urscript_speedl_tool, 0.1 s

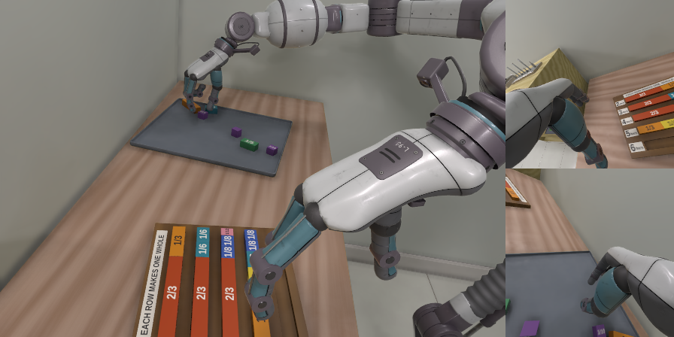R -97 458 1093, 0 100 -3, -86 -1 -51, 20, tips 22 30 153, 23 86 155, 9 54 93. L 110 281 275, 0 100 0, 95 0 32, 119, tips 22 14 152, 30 -130 154, 6 -130 154. Base. Camera 543, 7 51 86, 99 -13 0

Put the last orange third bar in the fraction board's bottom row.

speedl(in_tool([-0.229, -0.060, 0.007, 0.06, -0.01, -0.25]), a=5) # right
rq_move(212) # right
set_thumb([0.000, 0.000, 0.000]) # right
set_index([0.000, 0.000, 0.000]) # right
set_middle([0.000, 0.000, 0.000]) # right
speedl(in_tool([0.000, 0.000, 0.000, 0.00, 0.00, 0.00]), a=5) # left
rq_move(0) # left
set_thumb([0.000, 0.000, 0.000]) # left
set_index([0.000, 0.000, 0.000]) # left
set_middle([0.000, 0.000, 0.000]) # left
set_base([0.000, 0.000, 0.00])
